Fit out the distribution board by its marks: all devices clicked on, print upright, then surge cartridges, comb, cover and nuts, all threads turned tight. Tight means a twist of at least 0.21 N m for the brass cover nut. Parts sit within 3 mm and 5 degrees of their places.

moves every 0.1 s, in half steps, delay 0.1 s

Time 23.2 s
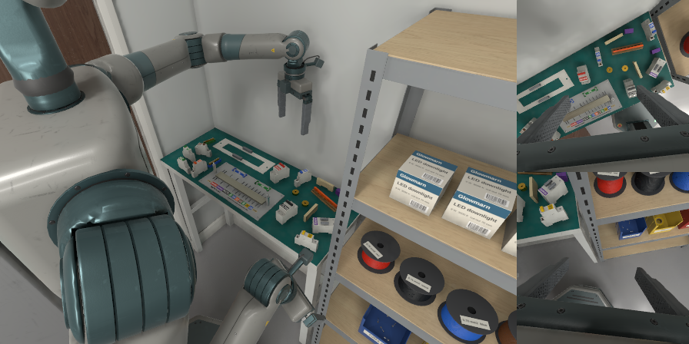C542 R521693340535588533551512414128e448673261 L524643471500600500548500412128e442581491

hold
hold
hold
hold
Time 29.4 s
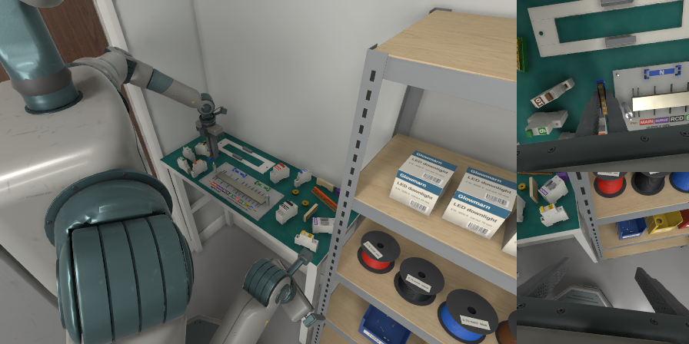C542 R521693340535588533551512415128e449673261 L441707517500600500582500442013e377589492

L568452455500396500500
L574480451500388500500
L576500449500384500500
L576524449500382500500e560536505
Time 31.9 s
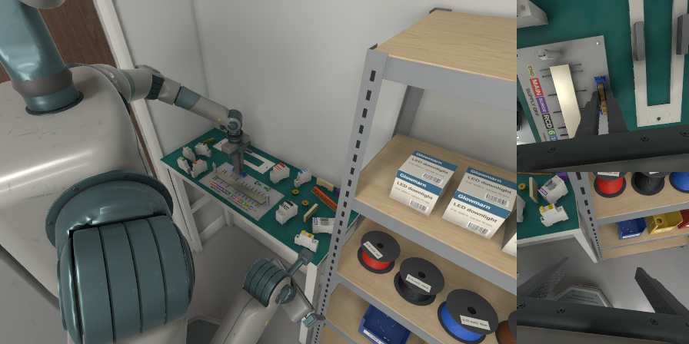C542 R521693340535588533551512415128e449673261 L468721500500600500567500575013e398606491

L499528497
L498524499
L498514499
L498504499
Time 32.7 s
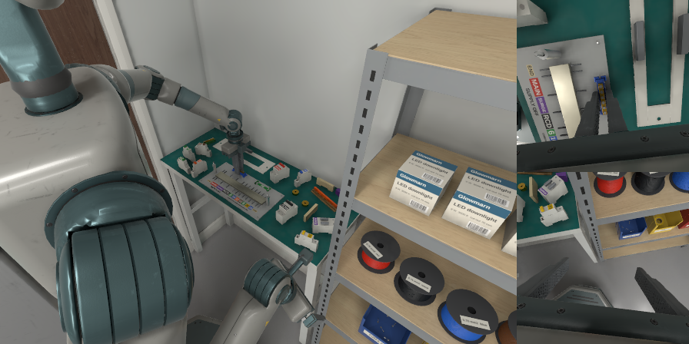C542 R521693340535588533551512415128e449673261 L468721500500600500567500575013e398606491

hold
hold
L499496497500500500510
L499496497500500500508
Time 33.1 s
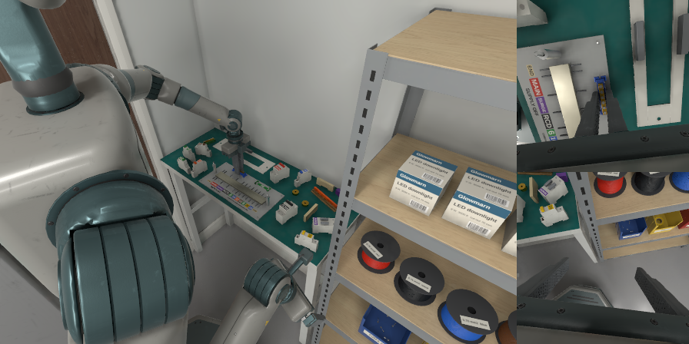C542 R521693340535588533551512415128e449673261 L468721500500600500567500575018e398606491

L499494497
L498484499
L497468503500496500500
L486450520502486501500
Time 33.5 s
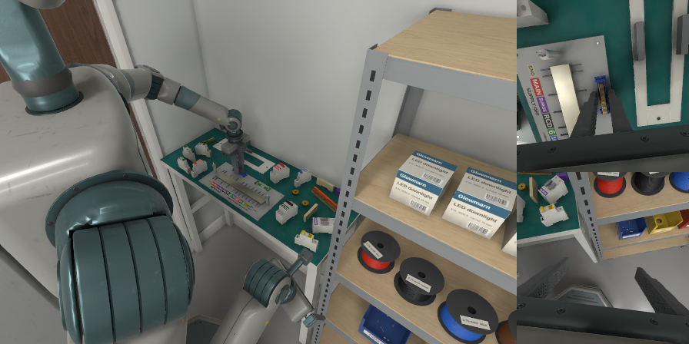C542 R521693340535588533551512415128e449673261 L468720500500600500567500575021e398606491

L469438542503472499500
L446448576503454497500
L426464602503438493500
L411482625502424490500
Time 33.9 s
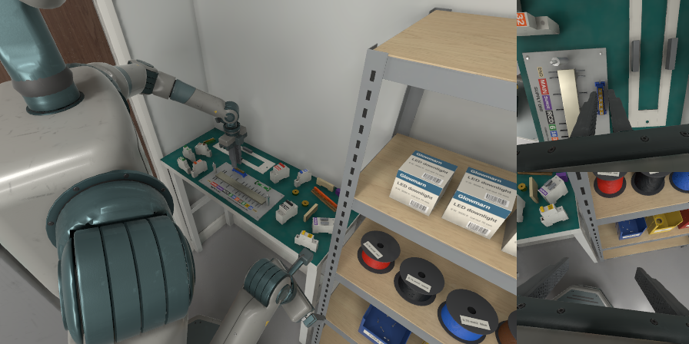C542 R521693340535588533551512415128e449673261 L463712507501600501554498584021e390600492

L405492635502418490509
L403494641502414490500
L403496641502414490500
L402496643502414490500e482492496
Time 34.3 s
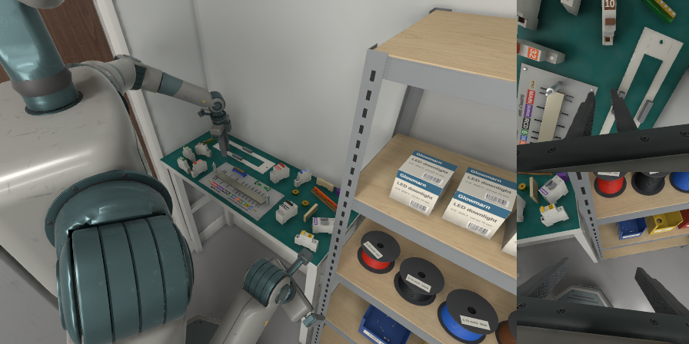C542 R521693340535588533551512415128e449673261 L451711526505600502518497598030e384597492

L401500640500414487500e498504499
L404506637500418487500
L412510627500424489500
L431512600501440492500
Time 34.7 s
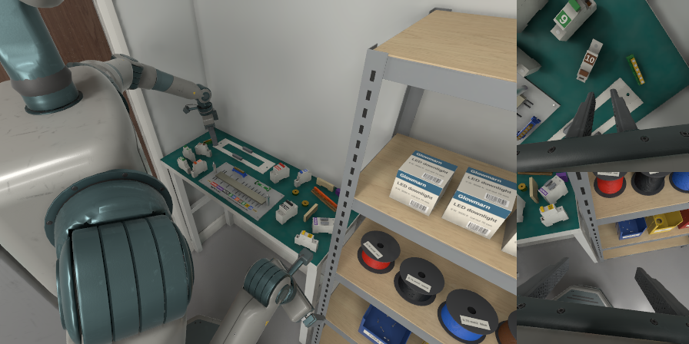C542 R521693340535588533551512415128e449673261 L434711551510599505467498594030e383598491

L451510569500456494500
L471506538501474496500
hold
hold
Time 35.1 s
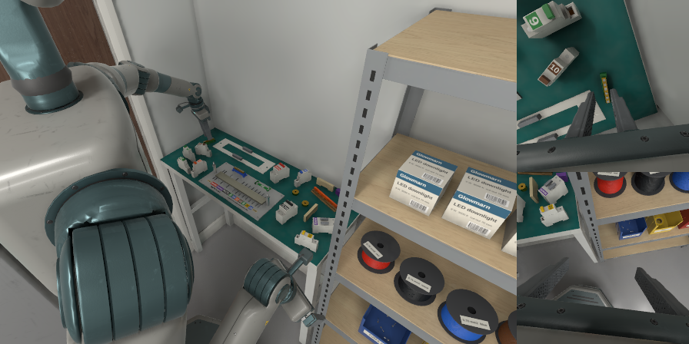C542 R521693340535588533551512415128e449673261 L426713562512599507445500584030e387602491

hold
hold
hold
L501512496
L501526496500502500500
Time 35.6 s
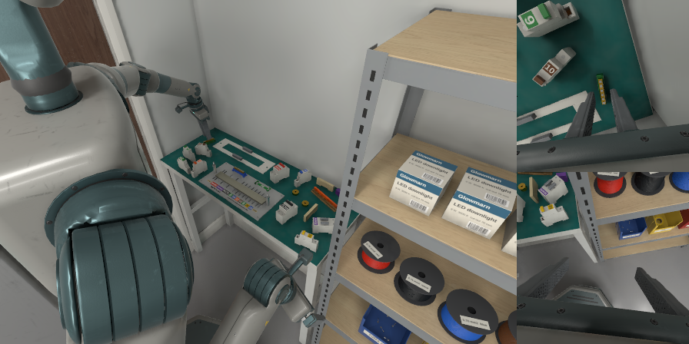C542 R521693340535588533551512415128e449673261 L425713563511599508444500583030e387603491

L501536496
L501538498
L501532496
L499522497
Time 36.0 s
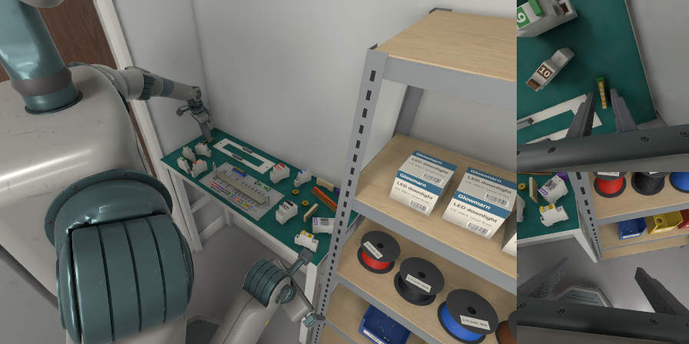C542 R521693340535588533551512415128e449673261 L426719563512599507445500583030e393608489

L499512497
hold
hold
L500498496502500501470
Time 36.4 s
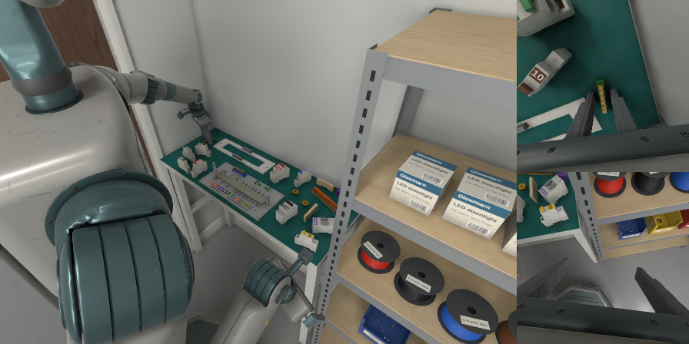C542 R521693340535588533551512415128e449673261 L426722563512599508445500583030e394610489

hold
hold
L499496497500500500500
hold
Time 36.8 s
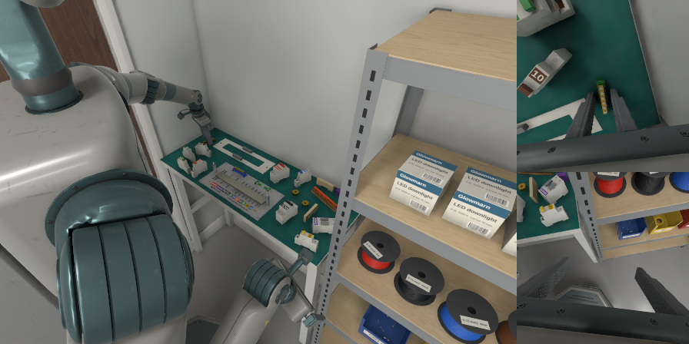C542 R521693340535588533551512415128e449673261 L426722563511599508445499584030e394610489

hold
hold
L500496496
hold
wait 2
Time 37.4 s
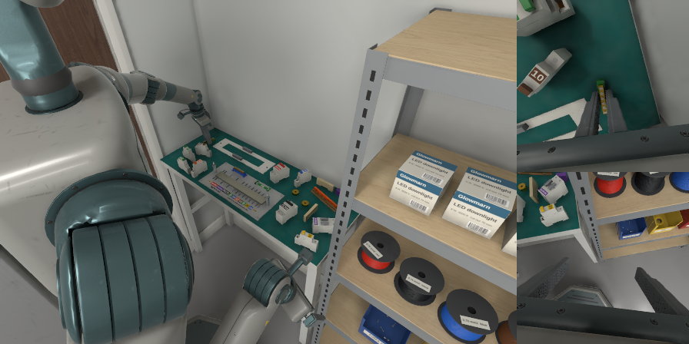C542 R521693340535588533551512415128e449673261 L426722563511599508445500583013e394610489

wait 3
L499494497
hold
hold
L500482496
L502468494500502500500
L511444483500508500500
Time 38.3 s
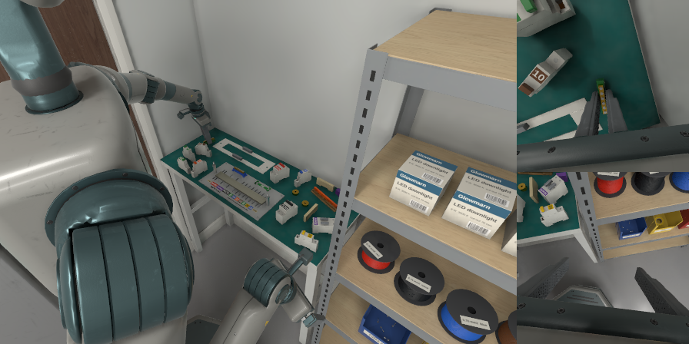C542 R521693340535588533551512415128e449673261 L426720563511599508445499584013e392608489

L526428465500514500500
L548430435499526502500
L569446406499538502500
L586468383497548503500
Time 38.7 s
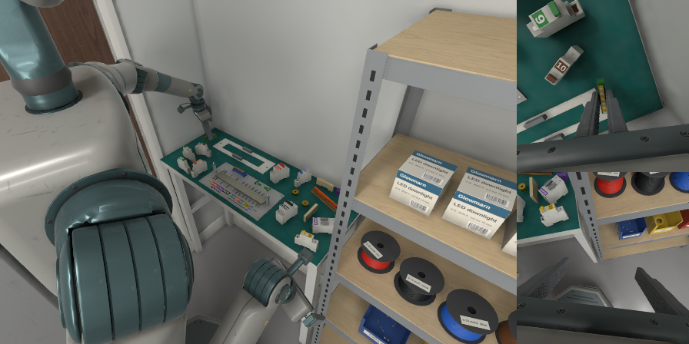C542 R521693340535588533551512415128e449673261 L430712557511599507452499588013e385600491

L597484372497554503500
L603494367497556503500
L603496366497558501500
L604496364498558499500
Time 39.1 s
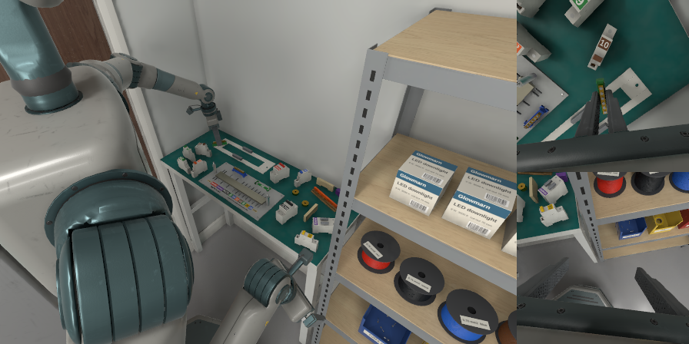C542 R521693340535588533551512415128e449673261 L448709535510599503483499599013e382596492

L604496364498558499500
L602498363498558499500
L604498364498558499500e554524503
L603498366498558499500e561524503
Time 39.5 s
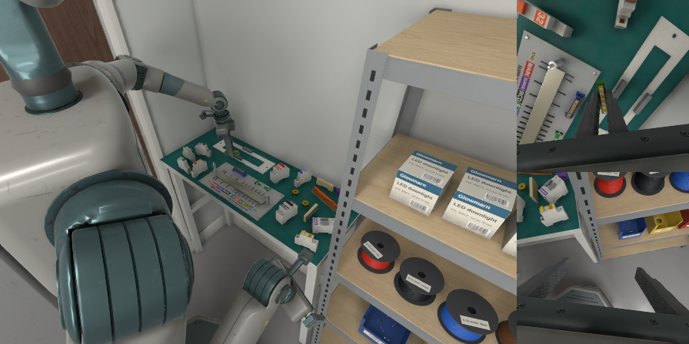C542 R521693340535588533551512415128e449673261 L462709517511599499511500599013e386597492

L605500366498558499500e570528501
L603508366498558499500e576536496
L601516365499556497500e582542492
L597524372499554497500
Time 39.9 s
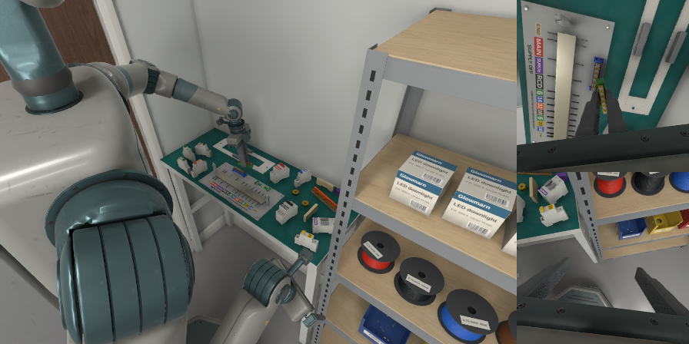C542 R521693340535588533551512415128e449673261 L478710497510599495541500591013e396602492

L588528383499550497500
L571524407499540497500
L550518433499528497500
L527508461499516497500
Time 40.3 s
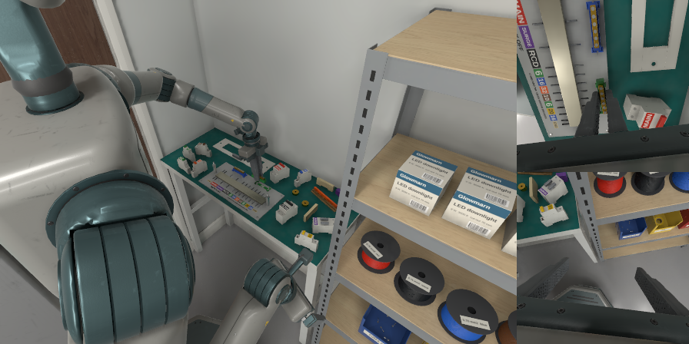C542 R521693340535588533551512415128e449673261 L493715478509599491565500576013e411610490

hold
L503498491
hold
hold
